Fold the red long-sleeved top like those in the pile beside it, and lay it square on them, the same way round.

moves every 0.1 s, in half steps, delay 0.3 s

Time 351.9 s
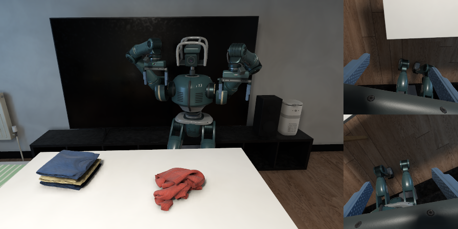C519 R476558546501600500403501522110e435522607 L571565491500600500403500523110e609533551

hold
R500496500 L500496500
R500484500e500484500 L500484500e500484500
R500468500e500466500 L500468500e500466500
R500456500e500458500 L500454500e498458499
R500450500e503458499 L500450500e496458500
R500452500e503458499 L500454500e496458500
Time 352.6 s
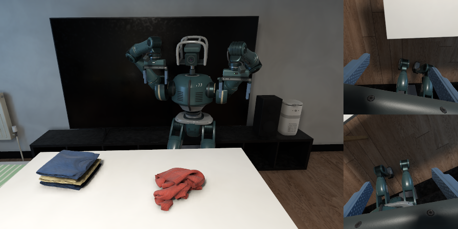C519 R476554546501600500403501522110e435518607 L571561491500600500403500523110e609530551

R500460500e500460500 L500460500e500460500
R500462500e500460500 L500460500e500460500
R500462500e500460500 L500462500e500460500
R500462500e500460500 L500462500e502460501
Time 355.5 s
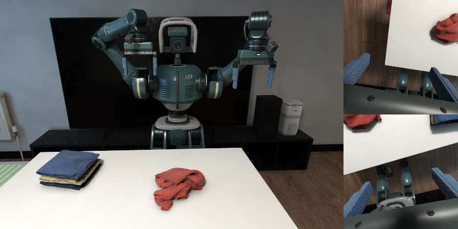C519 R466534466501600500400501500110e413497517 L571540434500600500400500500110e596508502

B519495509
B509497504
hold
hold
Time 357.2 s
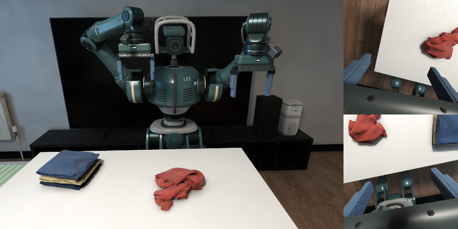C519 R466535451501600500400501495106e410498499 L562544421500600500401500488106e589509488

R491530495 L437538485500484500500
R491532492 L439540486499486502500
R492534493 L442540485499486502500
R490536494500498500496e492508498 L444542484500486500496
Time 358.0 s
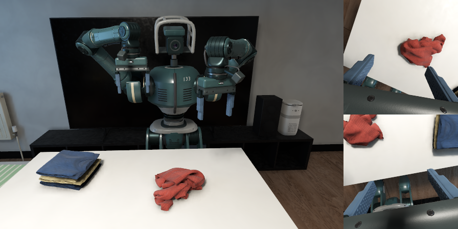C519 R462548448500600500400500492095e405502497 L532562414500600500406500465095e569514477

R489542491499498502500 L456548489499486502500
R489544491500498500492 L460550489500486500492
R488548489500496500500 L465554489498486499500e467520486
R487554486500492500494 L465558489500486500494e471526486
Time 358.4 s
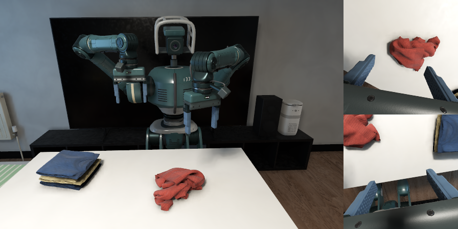C519 R460558447500600500400500492092e401507494 L521572411500600500411500454092e562519473

R486560488500490500500 L466560492500486500500e476534482
R486566485500492500495e481540477 L468564491500488500495
R485572482500492500500 L473568491500488500500
R483574481500492500497 L474566492499486502497e487544483
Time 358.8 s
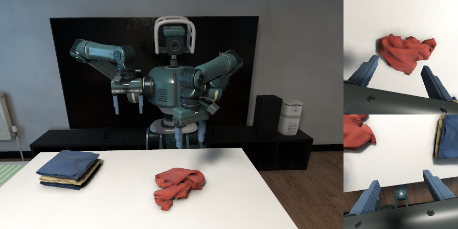C519 R457569444500600500401500487078e398512492 L513585409500600500417500444078e555525469

R487560486500492500500 L481554494499488502500e492540486
R492544491500494500500e494526487 L487540495500492500500
R496522495e493520492 L494520499
R498506499
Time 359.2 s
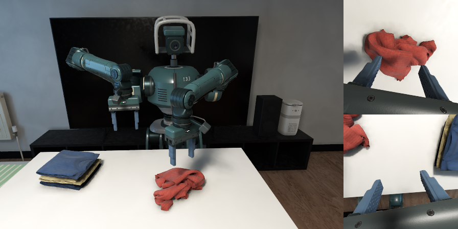C519 R453585440500600500402500481070e395520487 L507599407500600501423500436070e551534466

hold
L500500500
L498502499500500500495
L496508500
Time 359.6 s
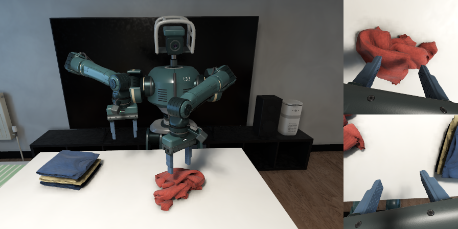C519 R452589439500600500402500479070e395522486 L506603407500600501425500434070e550536465

L490514501498500499485
L485522503
L483526502499500502488
L486528501
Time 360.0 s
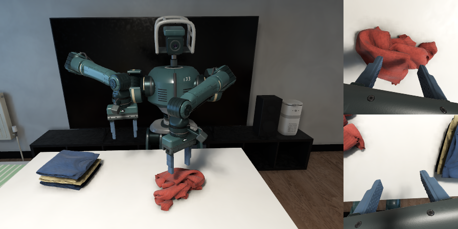C519 R453589439500600500402500479070e395522486 L505604407500600500425500434061e550537465

R501500498 L488526500500500500496
L493526500
L497524501
L500524500e508518498
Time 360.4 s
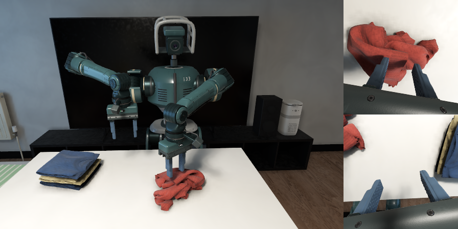C519 R453589439500600500402500479070e395522486 L502610407500600500425500434042e547540464

L500522500e509522496
L500520500e504516498
L500520500e498510499
L500516500
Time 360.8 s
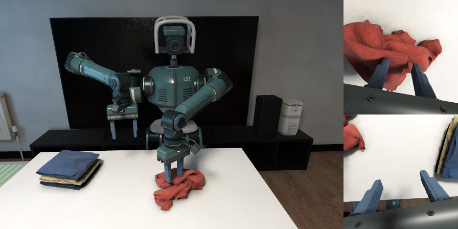C519 R453589439500600500402500479070e395522486 L501615407500600500425500434042e548544464

L500510500
L500506500
hold
hold
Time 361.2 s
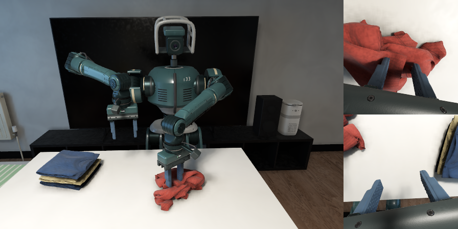C519 R453589439500600500402500479070e395522486 L501619407500600500425500434042e547546463

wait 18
L500500500499500502490
L500502500499500502490
hold
hold
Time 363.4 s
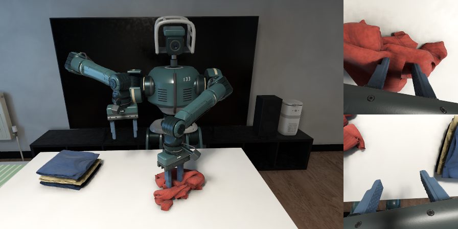C519 R453589439500600500402500479070e395522486 L501620407500600500425500434042e548546463

L498500499500500500492
L498502499
hold
hold
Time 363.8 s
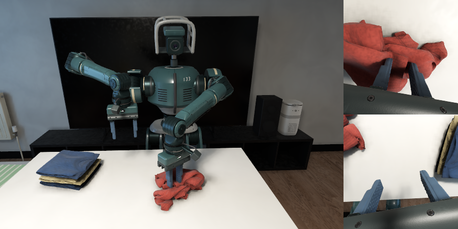C519 R453589439500600500402500479070e395522486 L501620407499600499425499434028e548546463

L500500500500500500492
hold
hold
hold
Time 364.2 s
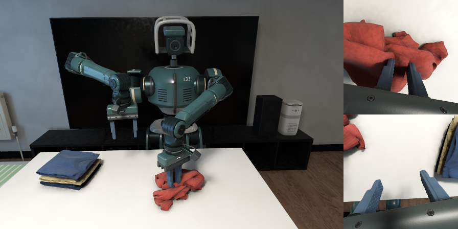C519 R453589439500600500402500479070e395522486 L501620407499600499425499434020e548547463

L500500500500500500493
hold
hold
hold
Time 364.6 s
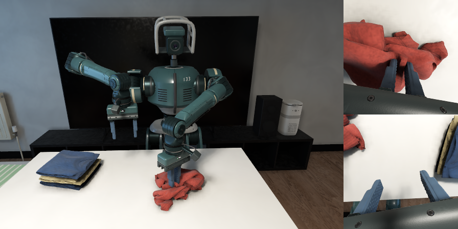C519 R453589439500600500402500479070e395522486 L501620407500600499425499434008e548547463

L500500500500500500497
hold
hold
hold
hold
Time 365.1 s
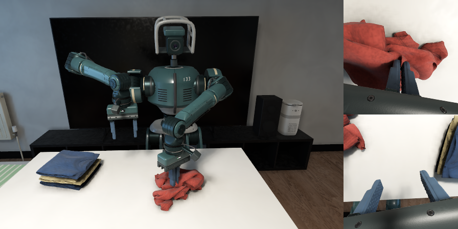C519 R453589439500600500402500479070e395522486 L501620407500600499425499434004e548547463

L500502500500500500490
hold
hold
L500500500
hold
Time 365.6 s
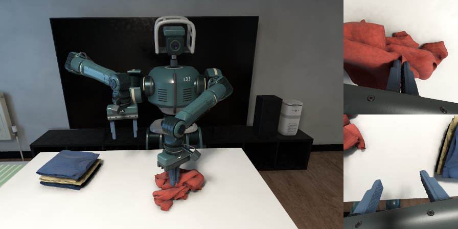C519 R453589439500600500402500479070e395522486 L501620407499600499425499434004e548547463

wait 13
R504502500 L502490501
R510506499500498500500 L504480500
R518510497500496500500 L509468500501498498500
R524512495 L513462501
R526514494500496500500 L516464500501496498500
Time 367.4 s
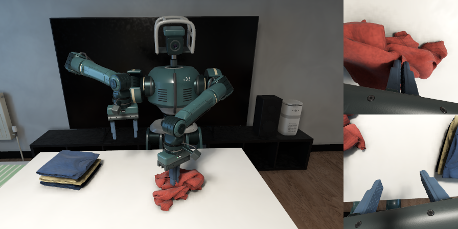C519 R454590439500600500402500478070e395522485 L501618407499600499425499434004e548545463

R529514494 L519468499
R529516494500496500500 L521472500502496501500
R529516494 L522478501502496501500
R531518495498496499500 L527480501501496498500
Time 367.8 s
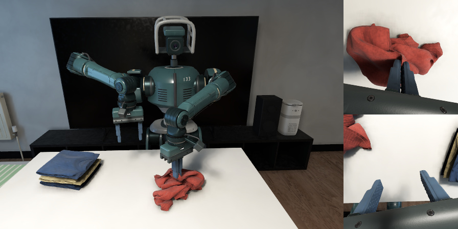C519 R459593438500600500403500476070e400523481 L504610407501600500426500432004e551541464

R532518493498496499500 L530480501501496498500
R532518493500496500500e532500481 L534482501500496500500
R534520492500496500500 L537484503500496500500
R535522490500496500500 L540486502500496500500
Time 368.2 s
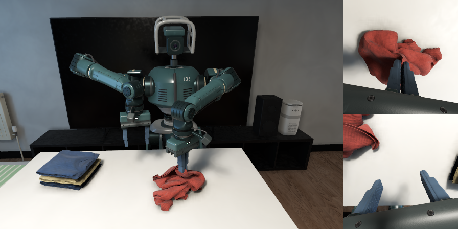C519 R466597436500600500404500473070e405524477 L510605408501600500428501430004e556537465

R533522491500496500500 L540488502500496500500
R527518493500496500500 L536494502500496500500
R521512496 L527498501
R511506497 L513500501501498498500
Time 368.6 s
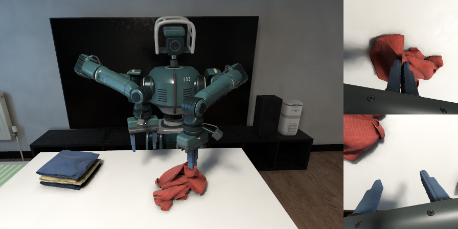C519 R474601434500600500405500470070e412525472 L519602408500600500431500428004e564534466

R503502499
L500500500
hold
R500500500498498499500 L500498500
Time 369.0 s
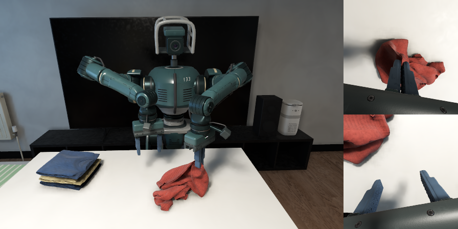C519 R477603433500600500405500469070e415526470 L522602408501600500432501427004e567533466

R496496500495496497500 L497488501497500501500
R493490500491494495500 L495476501494500503500e507476508
R488486500488492493500 L494462503491500504500
R486482501482490492503 L494454503489500503500
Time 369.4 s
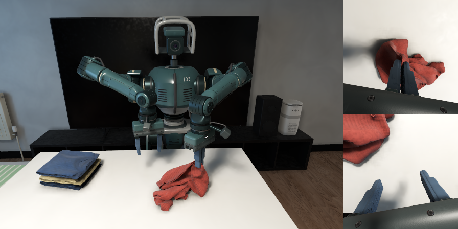C519 R476603433501600498405500468070e414526471 L522601408500600500432500427004e567533467

R485482503480488491500 L492450502489500503500
R486482501480488491500 L489448503488500505500
R487482499483488490500 L491448504488500505500
R488480500483488490500e464496530 L494448503488500505500
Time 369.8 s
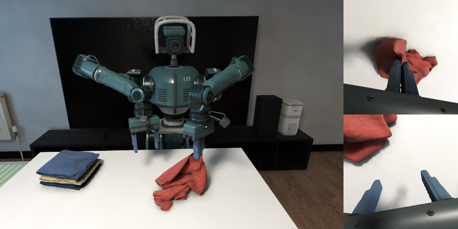C519 R473599434507599486408501460073e406524476 L521591409498600492432492427004e570525470

R493482500480488491500 L494448503488500505500
R496482500480488491503 L494446503488500505500
R498482496483490490500 L495446501486500504500e508468523
R500484496483490490500 L496448500486500504500
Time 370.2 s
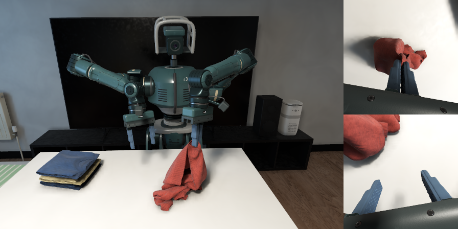C519 R471595434516595472412501452073e397524483 L519580410494598482432483429004e573519474

R503484499483490490500 L497448501485498505500
R504484498485490489500 L497448501483500506500
R504482498488492489500 L497448501484500504500
R504484498488492489500 L495446501484500504500
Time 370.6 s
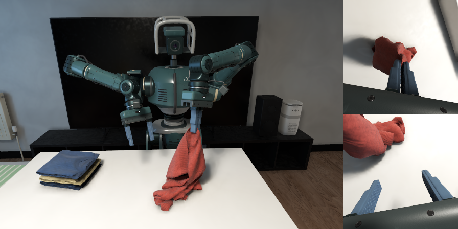C519 R471591433526589461416500445076e391526488 L518568410490595472433473431004e575513479

R504484498486492488500 L496446500483500506500
R505484499486492488500 L497446501483500506500
R505484499486492488500 L497446501484500504500e508476526
R505484499488490489503 L497446501484500504500e507476525
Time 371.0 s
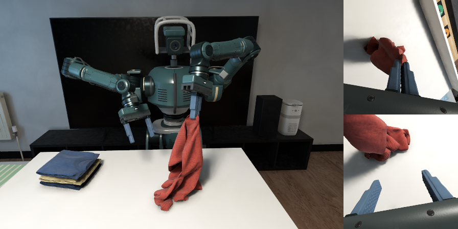C519 R471588433536582455420501440076e386529492 L517556410487590459435461435004e579508484

R505484499487490490500 L497446501483500506500e508482523
R507486500485492489500 L498446499483500506500e508484523
R507486500486492488500 L498444499483500506500
R508484498488492489500 L497444501484500504500
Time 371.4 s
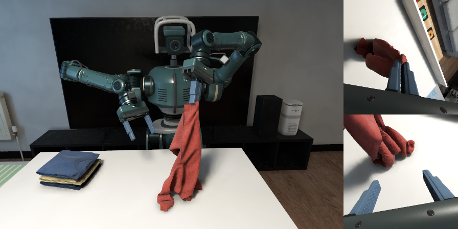C519 R473584432546573449425501434079e382533495 L516544410483584448436451441004e581503489

R508484498488492489500 L497444501484500504500
R509486500488492489500 L498446499484500504500
R509490500489492491500 L498458499486500504500
R507492500492494493500 L500470500491500504500
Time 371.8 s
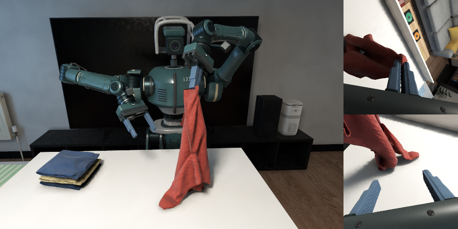C519 R474580432555563446429501429079e379536498 L516532410480576438439441448004e582500494

L500484500
R500498500498500499500 L500494500497500501500
hold
hold
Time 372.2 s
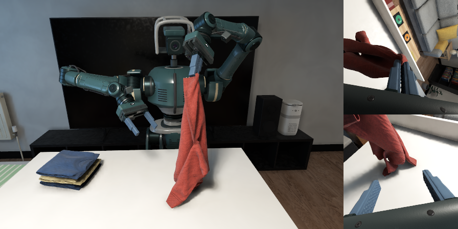C519 R476579432560557444432500426079e377538499 L516525410478571433440436452004e583499496

hold
hold
hold
hold
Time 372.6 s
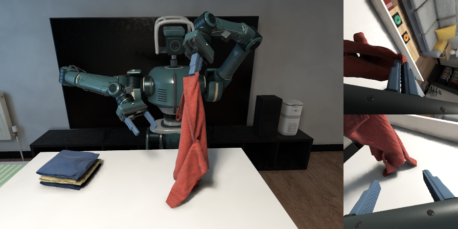C519 R476578432560557444432500426079e377538499 L516524410478570433440436452004e583499496

hold
hold
hold
hold
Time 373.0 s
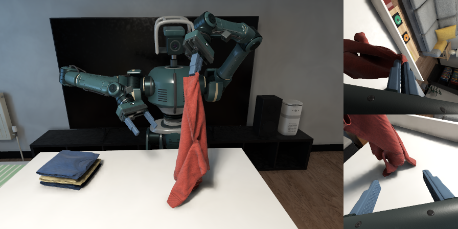C519 R476579432560557444432500427079e377538499 L516525410478571433440436452004e583499496

hold
hold
hold
hold
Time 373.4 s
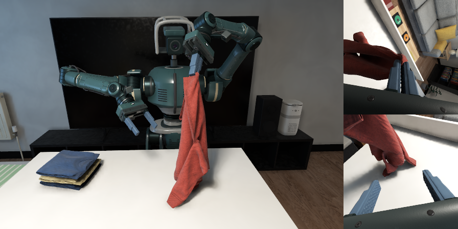C519 R476578432560557444432500427079e377538499 L516525410478571433440436452004e583499496

hold
hold
hold
hold
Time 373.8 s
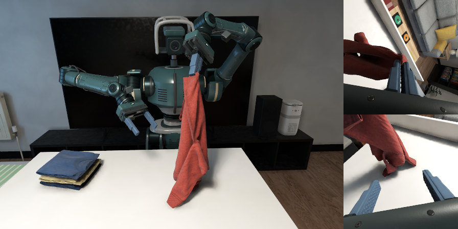C519 R476578432560557444432500427079e377538499 L516525410478571433440436452004e583499496

hold
hold
hold
hold
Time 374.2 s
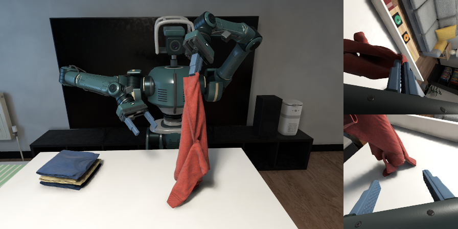C519 R476578432560557444432500427079e377538499 L516525410478571433440436452004e583499496

hold
hold
hold
hold
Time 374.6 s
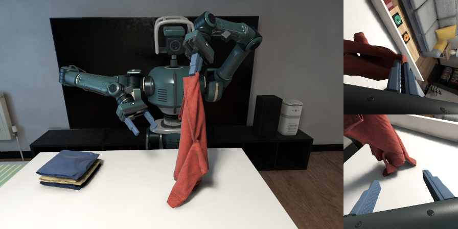C519 R476579432560557444432500427079e377538499 L516525410478571433440436452004e583499496

hold
hold
hold
hold
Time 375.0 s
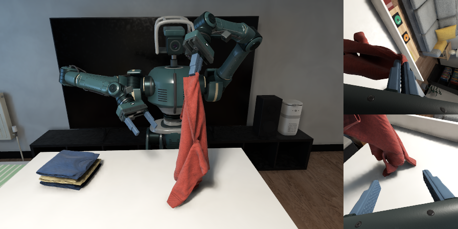C519 R476579432560557444432500427079e377538499 L516525410478571433440436452004e583499496

hold
hold
hold
hold
hold
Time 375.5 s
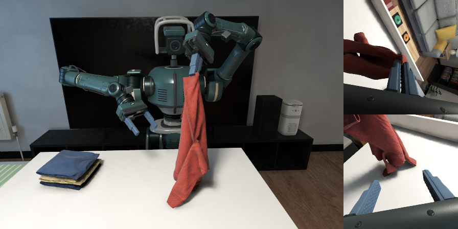C519 R476579432560557444432500427079e377538499 L516525410478571433440436452004e583499496

hold
hold
R503496499 L500500500500506500500
R505492499500500500497 L498498499500512500500
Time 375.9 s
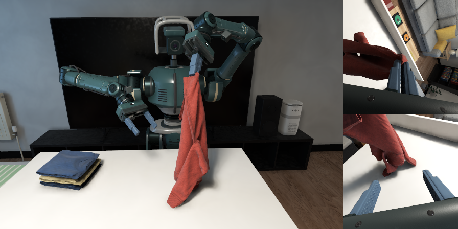C519 R476579432560557444432500427079e377538499 L516525410478571433440436452004e583499496

R510488499500498500500 L499498497499518502500
R513484498 L498498499499524502500
R514484499500498500500 L498498499500528500500
R514484499 L498498499500528500500
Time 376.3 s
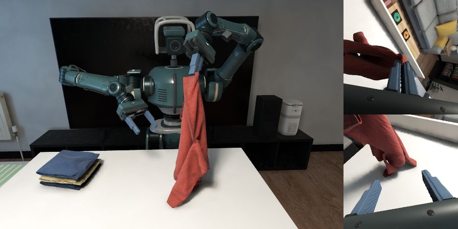C519 R477577432561557444433500426076e378537499 L516524410472570435436436458004e586501495

R513482498500498500500e510480494 L498498499500526500500
R515482497500498500496 L497496501500526500500
R515482497500498500500 L499496502500526500500
R513484498500498500494 L500498500500526500500
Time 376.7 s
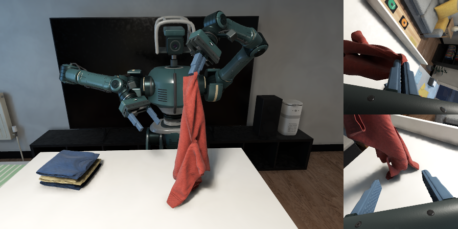C519 R480573431561557445434500425076e380534497 L515524410460571442429436471004e590506491

R513484498500498500500 L498498499500528500500
R513482498500498500500 L497498501499528502500e501516487
R513482498500498500500 L499498502500526500500
R514482499500498500497 L499498502500526500500
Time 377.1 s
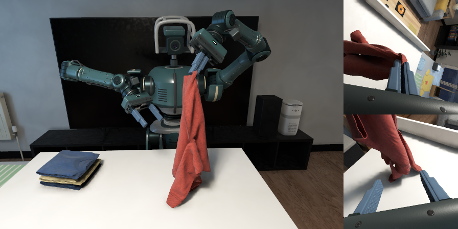C519 R483569431562557446435500424069e382531495 L515523410449571451424436487004e592511487

R514482499500498500500 L497498501500528500500
R514484496500498500500 L500498500500526500500
R514484496500498500500 L501498503500526500500
R514482499500498500496 L501498503500526500500
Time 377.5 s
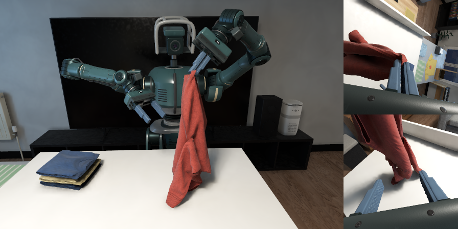C519 R486565430563557447436500423066e385529493 L515523410439571463424436503004e591515484

R513482498500498500500 L499498502500526500500
R513484498 L499498502500526500500
R513484498500498500500 L499498502500528500500
R514482499 L502498501500526500500
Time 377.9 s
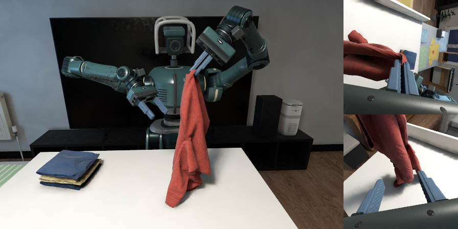C519 R489561430564557448437500422062e387527492 L515523411433571476426436518004e587518480

R511486497500498500500 L502498501500520500500
R507490500500498500497 L501498503500514500500
L499500502500508500500
hold
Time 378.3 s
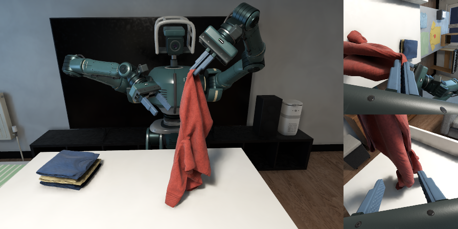C519 R492558429564557449438500421062e389525490 L515522411430571489430436531004e582520476

hold
hold
hold
hold
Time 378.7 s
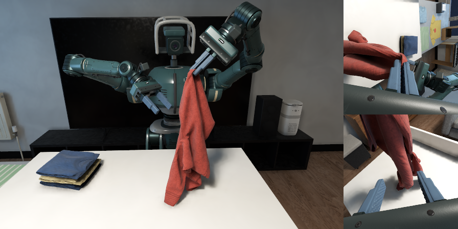C519 R492557429564557449438500421059e389525490 L515522411430571492431436534004e580520475

hold
hold
hold
hold
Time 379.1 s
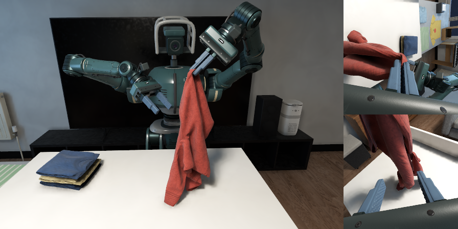C519 R492557429564557449438500421059e389525490 L515522411430571492431436534004e580520475

hold
hold
hold
hold
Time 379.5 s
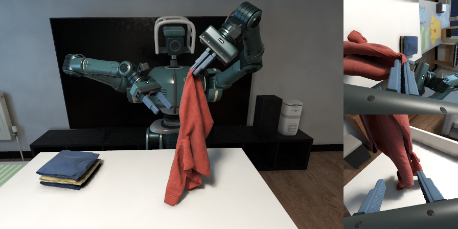C519 R492557429564557449438500421059e389525490 L515522411430571492431436534004e580520475

hold
hold
R508500502e507488500
R516500504499500497497
R527500506499502497500
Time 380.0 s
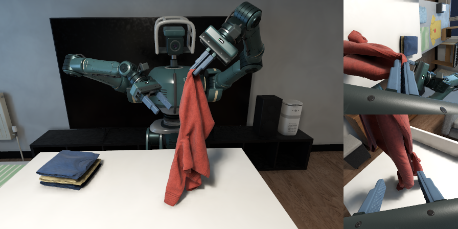C519 R492557429564557449438500421059e389525490 L515522411430571492431436534004e580520475

R533500507498502499497
R535500506497502498500
R535500506498502496500
R534500505499502497500
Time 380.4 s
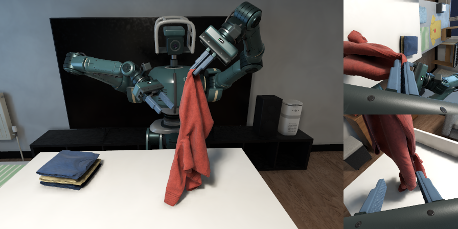C519 R497557430565556449438500422054e393522488 L515522411430571492431436534004e580520475

R535500504499502497496
R535500504498502496500e529486486
R536500502498502496500
R534500501
